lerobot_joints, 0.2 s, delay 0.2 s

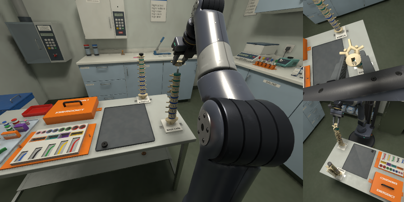R joints 18 16 38 12 88 -14, 543 -110 409, 64 1 -77, 0 -100 -1, 33. Torso joints 232. Base. Head -12 32. Camera 28 134 540, 83 -18 -53, -21 -98 0
{"j1.pos": 18.0, "j2.pos": 15.8, "j3.pos": 37.7, "j4.pos": 11.7, "j5.pos": 88.5, "j6.pos": -14.3, "grip.pos": 30, "t1.pos": 232.2, "forward.pos": 0.0, "left.pos": 0.0, "turn_left.pos": 0.0, "pan.pos": -12.4, "tilt.pos": 32.0}

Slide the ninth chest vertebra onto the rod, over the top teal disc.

{"j1.pos": 18.1, "j2.pos": 14.8, "j3.pos": 40.9, "j4.pos": 11.7, "j5.pos": 86.3, "j6.pos": -14.8, "grip.pos": 21, "t1.pos": 232.2, "forward.pos": 0.0, "left.pos": 0.0, "turn_left.pos": 0.0, "pan.pos": -12.4, "tilt.pos": 32.0}
